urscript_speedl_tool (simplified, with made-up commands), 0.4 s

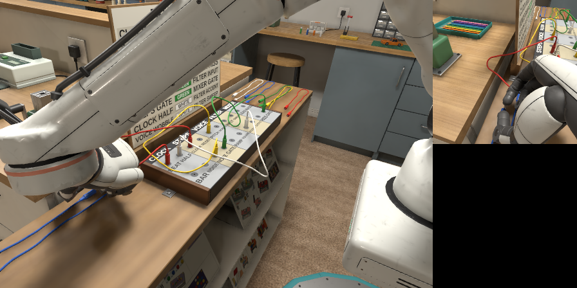R -239 384 455, -47 85 26, 49 1 87, 3, tips 24 49 155, 26 85 157, 9 62 105, -14 57 94, -30 56 85. Base. Camera 421, 3 51 86, 100 -6 0

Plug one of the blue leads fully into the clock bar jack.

speedl(in_tool([0.013, 0.011, 0.087, -0.01, 0.00, 0.01]), a=5)
rq_move(250)
set_thumb([0.000, 0.000, 0.000])
set_index([0.000, 0.000, 0.000])
set_middle([0.000, 0.000, 0.000])
set_ring([0.000, 0.000, 0.000])
set_little([0.000, 0.000, 0.000])
set_base([0.000, 0.000, 0.000])
